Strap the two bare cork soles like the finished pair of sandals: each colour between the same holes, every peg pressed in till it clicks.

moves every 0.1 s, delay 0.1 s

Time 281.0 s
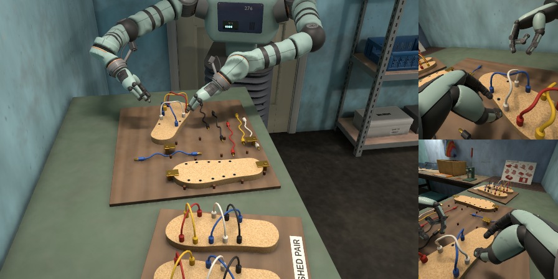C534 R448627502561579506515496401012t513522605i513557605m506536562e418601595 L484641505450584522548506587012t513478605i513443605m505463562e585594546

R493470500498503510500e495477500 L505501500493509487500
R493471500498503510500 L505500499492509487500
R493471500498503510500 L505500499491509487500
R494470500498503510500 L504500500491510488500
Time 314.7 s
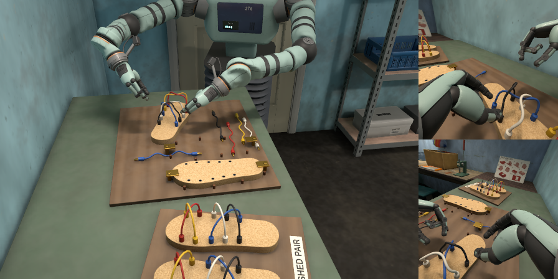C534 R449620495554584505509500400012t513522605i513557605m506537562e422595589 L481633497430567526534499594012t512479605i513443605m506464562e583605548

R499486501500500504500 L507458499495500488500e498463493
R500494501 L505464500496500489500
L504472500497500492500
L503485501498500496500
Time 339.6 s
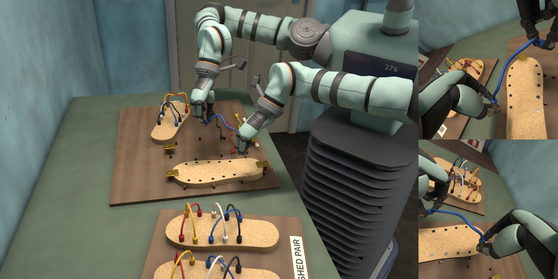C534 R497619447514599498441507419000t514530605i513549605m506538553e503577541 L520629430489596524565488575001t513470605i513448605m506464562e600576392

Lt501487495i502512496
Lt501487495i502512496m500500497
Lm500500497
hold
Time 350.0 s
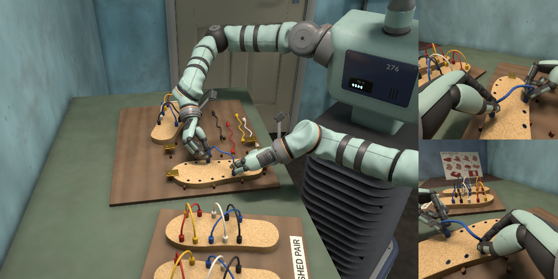C534 R497646445559570460444501417000t513532605i515540604m505538553e506598549 L515643431444565552569502572000t513469606i514456606m505463562e615609381

Lt503467483i506531482
Lm500500497
Lm500500497
L500501500
L500502499m500500497
L500505498
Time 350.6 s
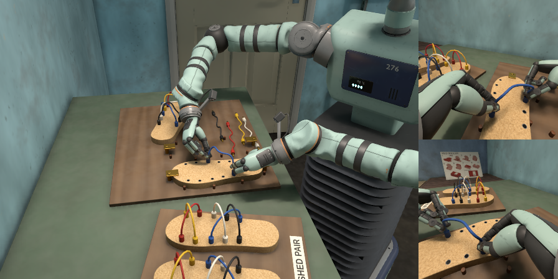C534 R497646445559570460444501417000t513532605i515540604m505538553e506598549 L515643431444565552569502572000t513467605i514456606m505463557e616609381

L500508498m500500498
L500510498m501500498
R500508500501500500500 L499513498m501500498
L498514498m500499498
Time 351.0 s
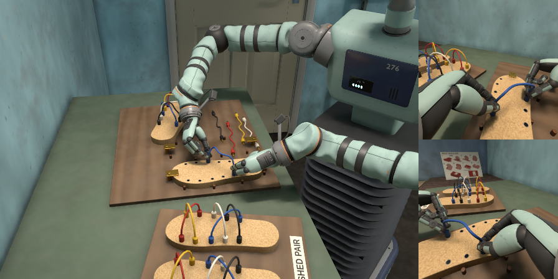C534 R497646445559570460443501418000t513532605i515541604m505538553e506598549 L516644430443564552569503572000t513468605i514456606m505463554e616611381

L498514499
L499514499
hold
Lt499472485i505529483
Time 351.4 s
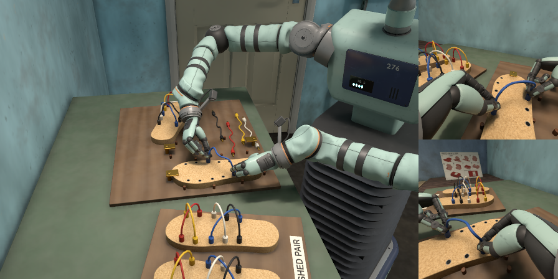C534 R497646445559570460443501418000t513532605i515541604m505538553e505599549 L516646430443564552569503572000t518465605i515457606m505462553e617612381

Lt499471485
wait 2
R500506500 L498508500
R500503500t503528486i504478487 L498505500t500472485
R500500500t502520491i503486492m500499502 L498502500t498480491i503520490m500501502
R500498500t501503498i500503499m500500505 L499499500t496498497i500502497m500502506e498495500
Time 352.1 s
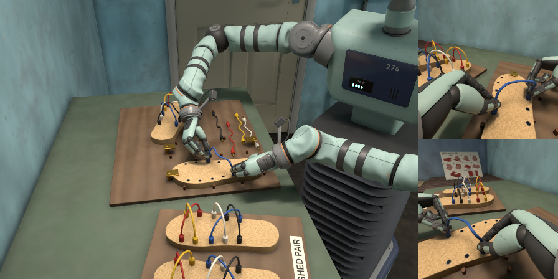C534 R497645445559570460443501418000t513532605i515541604m505538553e505598549 L515645430444564552569502572000t518465605i515457606m505462553e616612381

R500497500t500491500i498514501m500499509 L500498500t495511500i498487501m500500507e498495500
Rt500489500i498516501 L500499500t494514500i498487499m500499506e499498501
Rt500489500i498514501 Lt493515501i498487500m500500502e499499501
Rt500495500i499506500 L502498500t495510500i499495500m500500502
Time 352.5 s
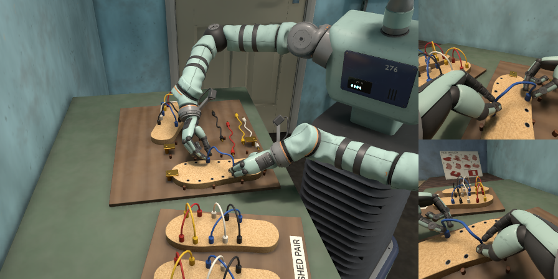C534 R496645445559570461443502418008t513524604i513554605m505537562e506597550 L515645430444565552569502572008t514475604i513446605m505463560e616610381

R502497501i500501500 L504495499t499502500i500499500
R500495502t500501500 L506492496t501498500
R496490504501500501500i500499500 L509484493499500499500m500500501
R493483506501500502500 L510475492497500496500
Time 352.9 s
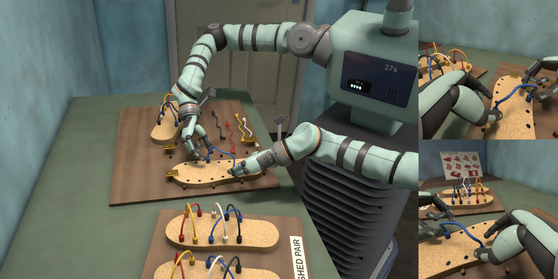C534 R496643445559571461444502417013t513522604i513557605m505537562e506595550 L516642428444565552569502572013t512479604i513443605m505463561e618607379

R493472506502500504500 L509466493495500493500e497460492
R493463506505500507500 L508460495493500492500e493451496
R495458505506500509500 L506458497492500491500
R497458504506500510500 L505461497492500491500
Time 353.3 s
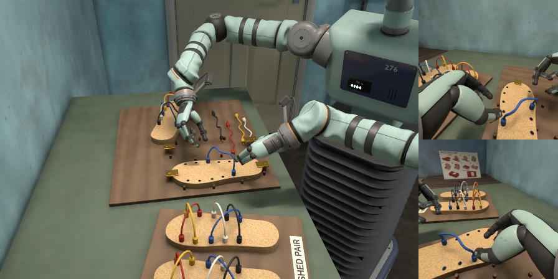C534 R492630448553577465443501418012t513522604i513557605m505537562e506583552 L520627425451575545569501572012t512478604i513443605m505463562e616588376

R498465502505500509500 L504471497494500493500
R499475501503500506500 L503482498497500495500
R500486501502500503500 L501492499
L501497500
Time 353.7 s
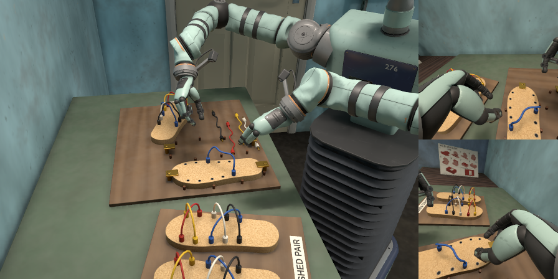C534 R490617449543585470443500418012t513522604i513557605m505537562e507576552 L521617424459582540569500572012t512478604i513443605m505463562e615578378

hold
hold
R501500500 L501500500
L501501500
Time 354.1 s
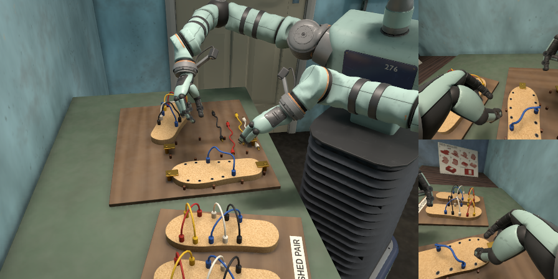C534 R490617449543585470443500418012t513522604i513557605m505537562e507576552 L521617424459582540569500572012t512478604i513443605m505463562e615578378

R501500500e498500497 Le501497503
Re498497497 Le502494505
Re499497497 Le503494506
Re499498497 Le503495506
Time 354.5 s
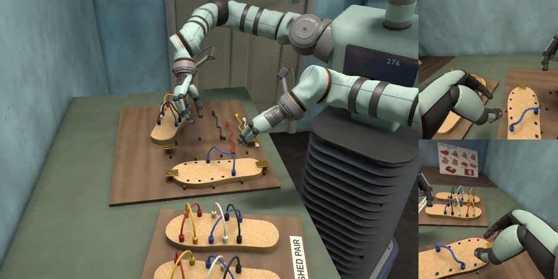C534 R490617449543585470443500418012t513522604i513557605m505537562e507575552 L521617424459582540569500572012t512478604i513443605m505463562e615575379

Re499497497 L502500500e503494506
R501500499e499497497 Le502495506
R502499500e500498497 L501499499e501496505
R502497500e500498498 L501498500e500497504
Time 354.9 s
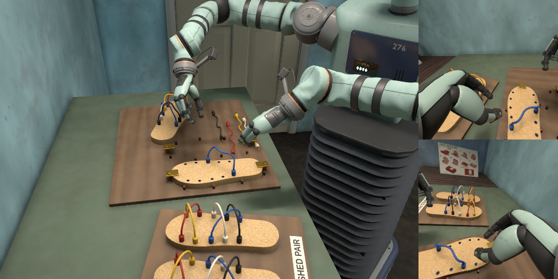C534 R490617449544585470443500418012t513522604i513557605m505537562e508572551 L521617424459582540569500572012t512478604i513443605m505463562e617572382

R501498500
hold
hold
hold
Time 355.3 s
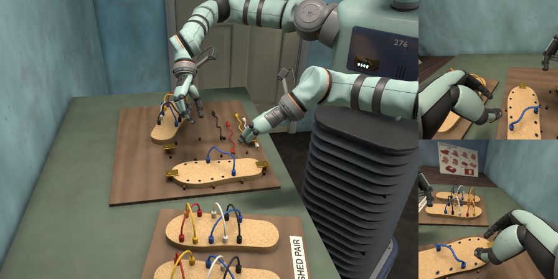C534 R490617449543585470443500418012t513522604i513557605m505537562e508572551 L521617424459582540569500572012t512478604i513443605m505463562e617572382

hold
hold
L502498500 B501502495
R502498500 B502505484
B504510472
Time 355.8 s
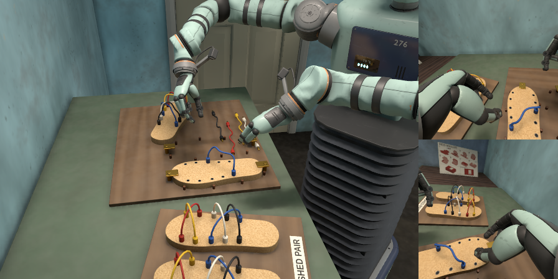C534 R490617451543585470442500418012t513522604i513557605m505537562e509572553 L520617425459582540570500571012t512478604i513443605m505463562e615572381

B505514461
B507517451
B509519443
B510522436
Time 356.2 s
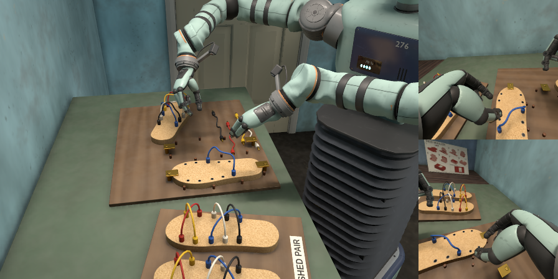C534 R488617463539585464432500427012t513522604i513557605m505537562e522572563 L515617434465582545579500561012t512478604i513443605m505463562e602572378

B510524430
B511525426
B511525425
B511525426
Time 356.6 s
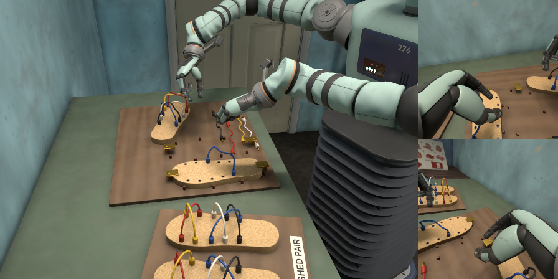C534 R489617485530585457417500444012t513522604i513557605m505537562e545572575 L509617450476582552590500543012t512478604i513443605m505463562e581572377

B511524429
B511523433
B509521439
B508518447
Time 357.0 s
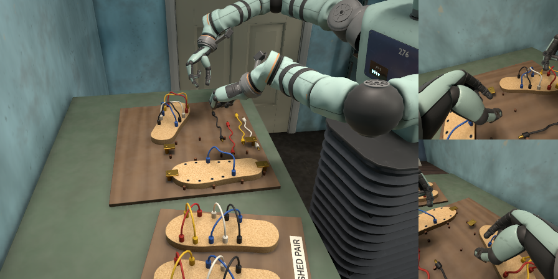C534 R494617505520585451407500463012t513522604i513557605m505537562e568572581 L506617467488582556598500522012t512478604i513443605m505463562e561572380

B506514457
B504511467
B503508479
B502504490
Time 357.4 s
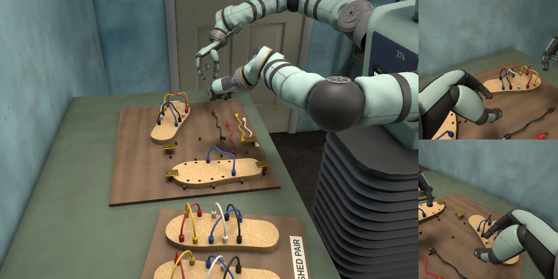C534 R500617517514585449403500474012t513522604i513557605m505537562e580572583 L507617477495582557600500510012t512478604i513443605m505463562e552572383

hold
hold
hold
hold
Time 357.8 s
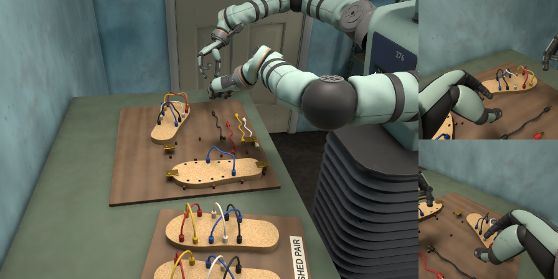C534 R500617517513585449403500475012t513522604i513557605m505537562e580572583 L507617478495582557600500509012t512478604i513443605m505463562e551572383

hold
R503501498503500501500 L502497492499499501500t500502500i500498500
R506505498506501502500t501505499i501496499m500500499 L502496484498498501500
R510508497510502502500t500501500i500499500m500500501 L503495474496497502500
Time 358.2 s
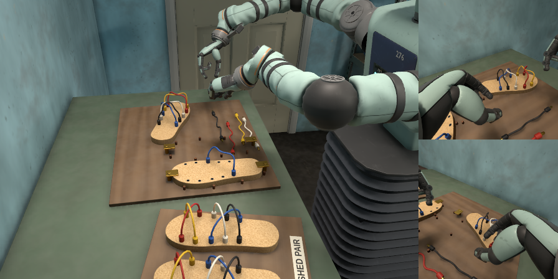C534 R500618517512587452403500476012t513522604i513557605m505537562e580571583 L507617476494583556600501510013t512479604i513442605m505463562e552571381

R514512496514502503500t500503500i500497500m499500500 L504494464494496502500
R516515496517503504500t501506499i501494499m500500498 L504492459493495502500
R516516496518503504500t500499500i500500501m500500501 L505492457493495503500e510485474
R515516496518503504500m500500501 L505493456493494503500
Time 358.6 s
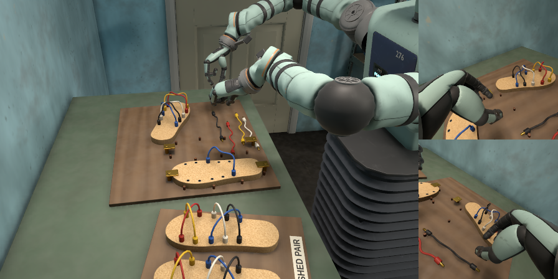C534 R506625517506596472402500480004t513527604i514552604m505537561e580570583 L508614460487587548599505516015t512480604i513442605m505463562e556566369

R515516496517503504500 L504492457493494502500
R515517496517503504500 L503492457492494502500
R515517496518503503500 L504492456492494502500
R516517496518503503500i500500499 L504493456492494501500
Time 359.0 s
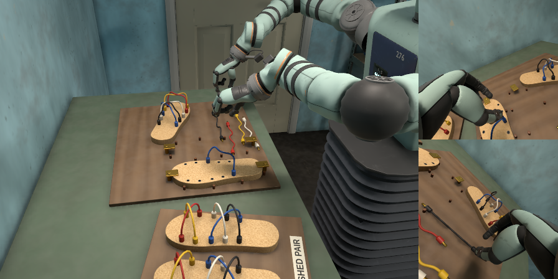C534 R512634516499600498401499484010t513524604i513555606m505536562e576575581 L509612440480591537596511524015t512480604i513442605m505463562e562561357

R516517496518503503500 L504493456492494501500e517488479
R515517496518503502500 L504492456492493502500e518487480
R515517496518503502500 L504492457492493502500e519488480
R514515497516503502500 L503493463493495501500
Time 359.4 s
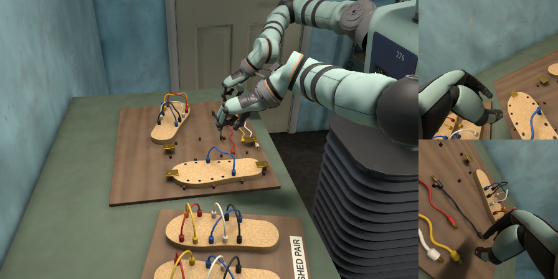C534 R518642515496597525401499488010t513523604i513555605m505537563e569585575 L510609420475594524593517532015t512480604i513441605m505463562e571556348

R511512498514502502500 L503495470495496500500
R507508498509501501500 L502496480497496500500
R504503499505501500500 L501497490498498500500
R502500500 L501498497
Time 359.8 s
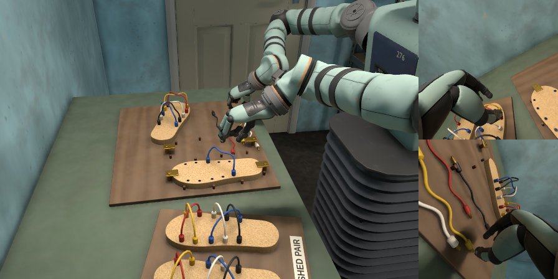C534 R522647515494591541400498491010t513523604i513555605m505537563e565592570 L511608409473595516591520536015t512480604i513441605m505463562e575554343

hold
hold
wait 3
R501499501
hold
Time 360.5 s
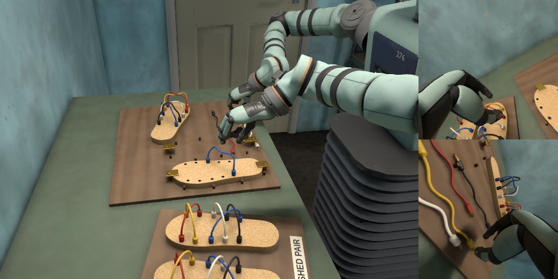C534 R522647515495591542400498491010t513523604i513555605m505537563e565592570 L511608408473595516591520536015t512480604i513441605m505463562e575554343

hold
hold
R500502500t500499500i500502500 L501498500
R500506500
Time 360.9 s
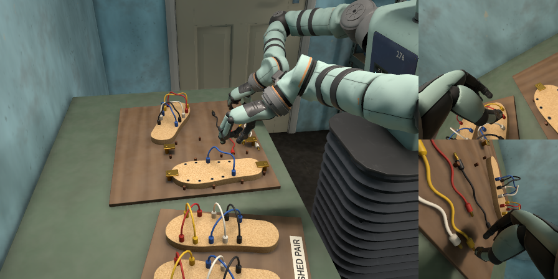C534 R522648515495591542400498491010t513523604i513555605m505537563e565592570 L511608408473595516591520536015t512480604i513441605m505463562e575554343

R501511500
R502513500
R502510500
R501506500
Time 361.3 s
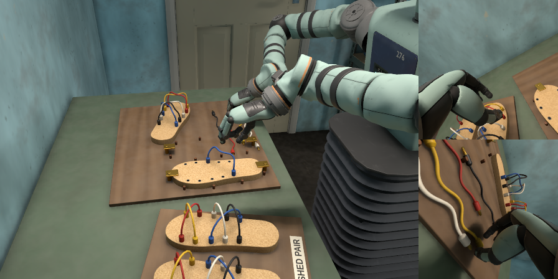C534 R522653515495591542400499491011t513523604i513557605m505537563e565595570 L511608408473595516591520536015t512480604i513441605m505463562e575554343

Ri499500500
R501501500 L501499500
Rt501502500i500498500
Rt502506499i501495499m500500497
hold
Rt502507499i501495499
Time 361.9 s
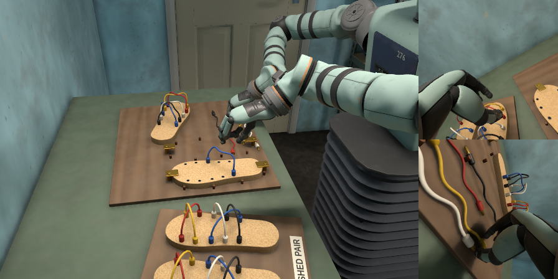C534 R522654515495590542400498491010t511523604i513555605m505537561e565596570 L511608408473595516591520536015t512480604i513441605m505463562e575554344

Rm500500497
hold
Ri500497499m500500497
Rt502505499m500500497
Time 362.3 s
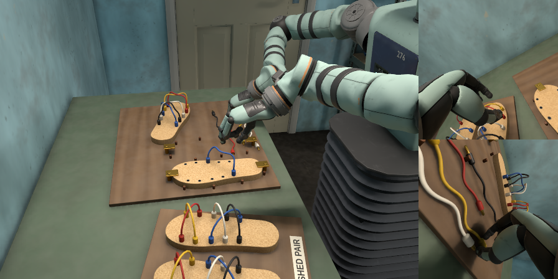C534 R522654515495590542400498491007t511525604i513553604m505537558e565596570 L511608408473595516591520536015t512480604i513441605m505463562e575554344

hold
R499500505501500501500i500499500m500500498
R498500511502499501500m500501499
R497501519504499500500m500501499
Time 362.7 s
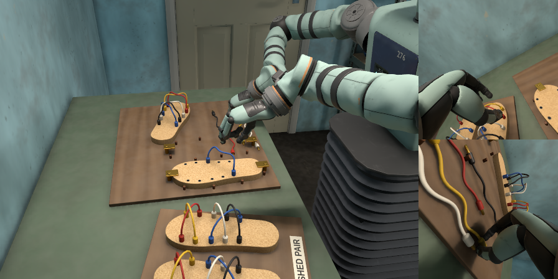C534 R522654516494590543400498491003t513528603i514550604m505537555e566595571 L511608408473595516591520536015t512480604i513441605m505463562e575554344

R496501525506499500500t500503500i500499500
R495501530508499501500t499501500i500498500
R494501532508499501500
R494501532508498500500t500501500i501496499e507487508
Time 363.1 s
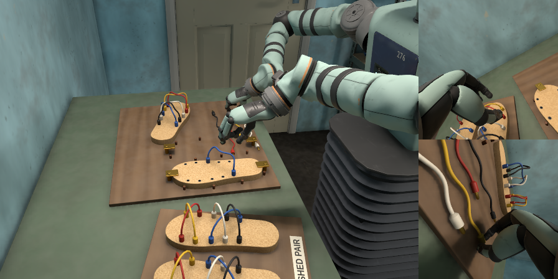C534 R520654527493586551401499489002t513530603i513551604m505538554e570590575 L511608408473595516591520536015t512480604i513441605m505463562e575554343

R494501532508498500500e507487508
R494501531508499501500t500502500e507490507
R495501530508499501500i500499500
R496502527506499500500t501503499
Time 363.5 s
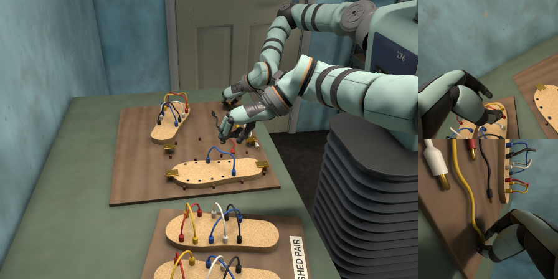C534 R516654540491579561401499486002t513529603i514549604m505538554e573585578 L511608408473595516591520536015t512480604i513441605m505463562e575554343

R497502522503499500500
R498502516t500501500
R499503512t500500501i501500500
R499501507t500499500i500499499
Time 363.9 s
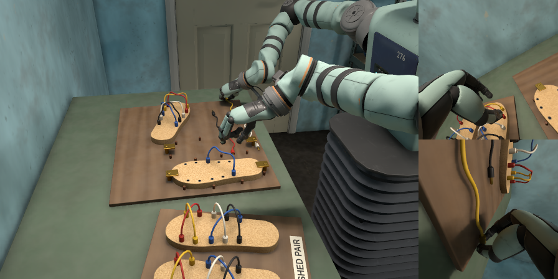C534 R515655549490576564401500485001t513530603i514549604m505538554e576583580 L511608408473595516591520536015t512480604i513441605m505463562e575554343

Rt500497500i500501500m500499502
Rt500496500i499503501m500499504
Rm500501504
R501498500t500498501i499503501m500500504
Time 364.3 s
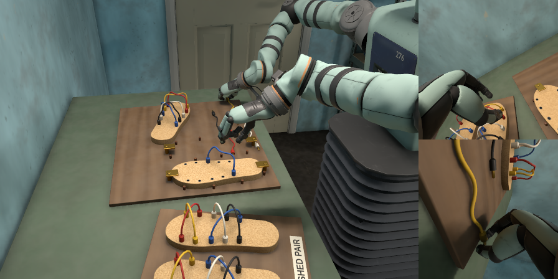C534 R515655550490576564401500485005t513527604i514551604m505537557e576583580 L511608408473595516591520536015t512480604i513441605m505463562e575554343

Ri499502501m500501503
Rt500499501m500500502
Rm500500502
Rt500498500i500502500
R502497499
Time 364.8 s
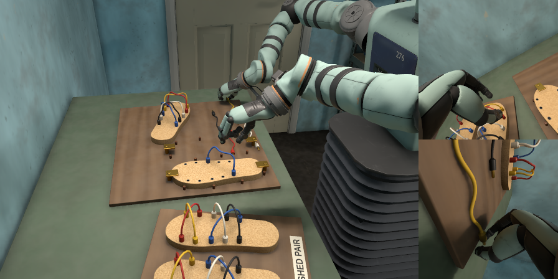C534 R514655550490576564401500485009t512524605i513554605m505537561e576583580 L511608408473595516591520536015t512480604i513441605m505463562e575554343

R503496498m500500501
R503495496500499500500
R503495493500498500500
R503497491500497500500
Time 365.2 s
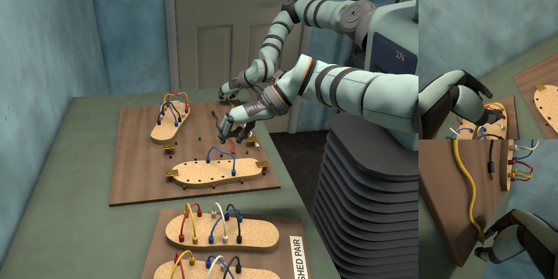C534 R515654548489576564401500484011t512523604i513556605m505537562e576582580 L511608408473595516591520536015t512480604i513441605m505463562e575554343

R503499489499497500500
R503500491499498500500
R502501495500498500500
Rt501500500
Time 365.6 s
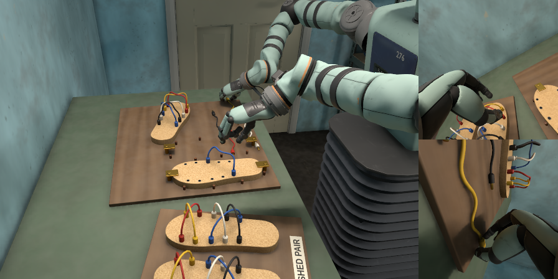C534 R516654545487577563402499480011t511523604i512556605m505537562e576583580 L511608408473595516591520536015t512480604i513441605m505463562e575554343

hold
Rt501503500i500497500
Rt501505500i500495500
hold
R502501499t501505500i501494500
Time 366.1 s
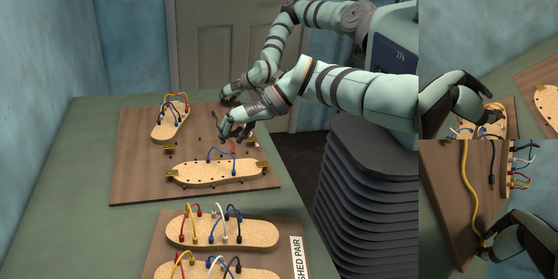C534 R516654545486576563402499480007t512526605i512555606m505537562e576583580 L511608408473595516591520536015t512480604i513441605m505463562e575554343

Rt501505500i501493500
Rt501505500i501492499
Rt501505500i502490499
Rt501505500i502489499
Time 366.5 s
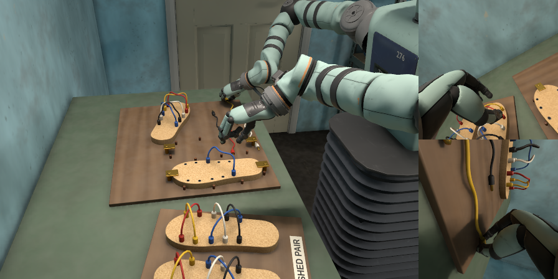C534 R516654545486576563402499480002t512530605i512553607m505537562e576584580 L511608408473595516591520536015t512480604i513441605m505463562e575554343

Rt501506500i502489498
Rt501505498i502490497
Rt502508497i502488496m500499498
Ri502489496m500500497
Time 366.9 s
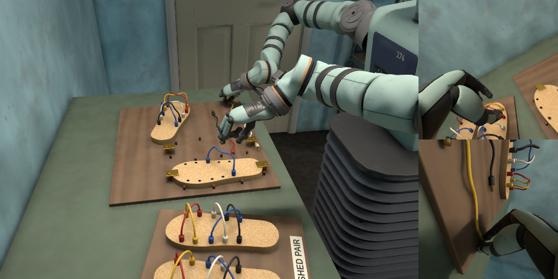C534 R516654545486576563402499480000t512530605i513549607m505537562e575584580 L511608408473595516591520536015t512480604i513441605m505463562e575554343

Ri502490497
Rm500500497
hold
R502501502
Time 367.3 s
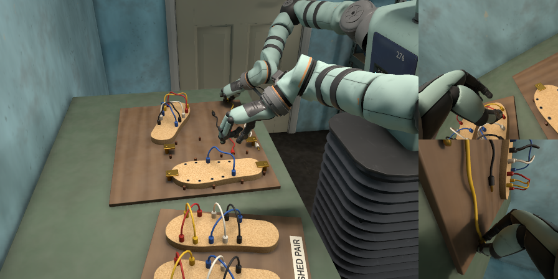C534 R516654545486576563402499480000t512530605i513549607m505537558e576584580 L511608408473595516591520536015t512480604i513441605m505463562e575554343

R502501503m500500497
R501502506
R500502509500501499500
R500504512
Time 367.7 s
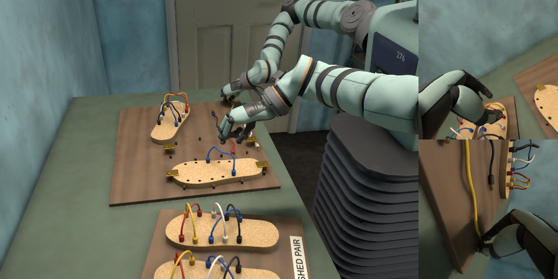C534 R516654546487577563402499480001t512529605i514548607m505537555e576583580 L511608408473595516591520536015t512480604i513441605m505463562e575554343

R499505513
R500505511
R500503507t502508498i500495499
R500501503501501500500t501503500i500499500
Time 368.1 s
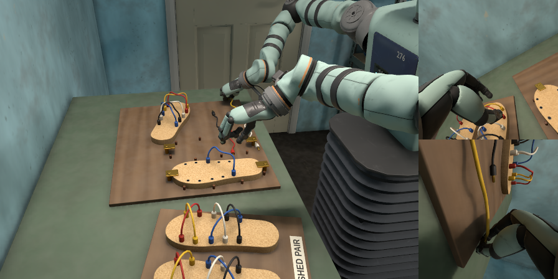C534 R515655550487577563402500480001t512528605i514547606m505537555e577582581 L511608409473595516591520536015t512480604i513441605m505463562e575554343

Rt500499500i500501500
Ri500501500
Rt500499499i500502500
Rt500499499i499504500
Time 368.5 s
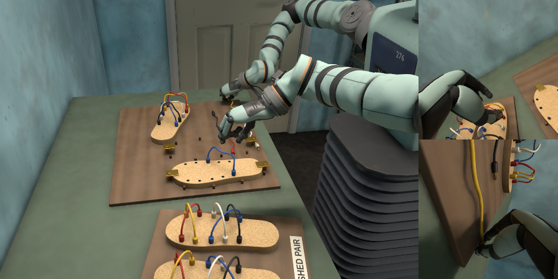C534 R515655550488576564402500481004t512525606i514547606m505537555e577582581 L511608408473595516591520536015t512480604i513441605m505463562e575554343

Rt501496499i499511501m500500501
Rt501494499i499515499m500500504
Rt501496499i499512499m500500505
Rt500501500i500501498m500500505
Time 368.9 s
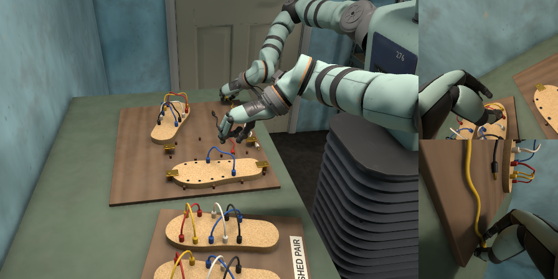C534 R515655550488576564402500481014t513521604i513558607m505537558e577582581 L511608408473595516591520536015t512480604i513441605m505463562e575554343

Rt500503500i500497499m500499503
Rt500503500m500500502
Rt500502500
Ri500499500
Rm500500501
hold
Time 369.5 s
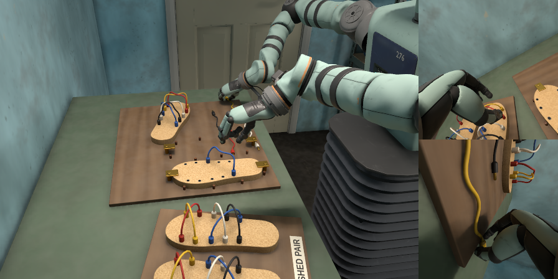C534 R515655550488576564402500481009t513524605i513555606m505536562e577582581 L511608408473595516591520536015t512480604i513441605m505463562e575554343

hold
R502498500
hold
R502498499
R502497499
hold
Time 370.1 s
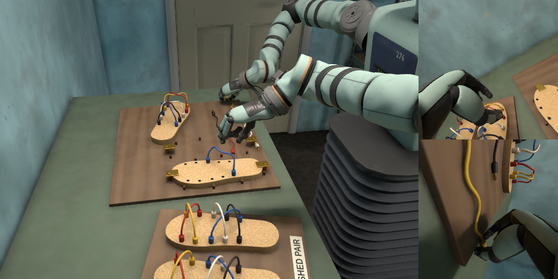C534 R515655550488576564402500481009t513524605i513555606m505536562e577582581 L511608408473595516591520536015t512480604i513441605m505463562e575554343

hold
Rt500503500i500496500
Rt500505500i501494500
Rt500505500i501494500
Rt500505500i501493500
